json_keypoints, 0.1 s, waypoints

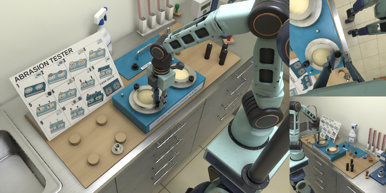R 365 131 140, -1 0 -100, -100 6 1, 23. Base. Camera -91 670 1002, 46 -46 -76, -70 -72 1
{"arm": {"points": [366.7, 131.8, 260.3, 386.9, 130.1, 140.1, 343.7, 132.6, 140.6]}, "base": [0.0, 0.0, 0.000]}

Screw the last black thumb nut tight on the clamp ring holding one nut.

{"arm": {"points": [366.8, 132.0, 260.4, 383.9, 129.8, 140.2, 347.0, 133.4, 140.6]}, "base": [0.0, -0.2, 0.000]}
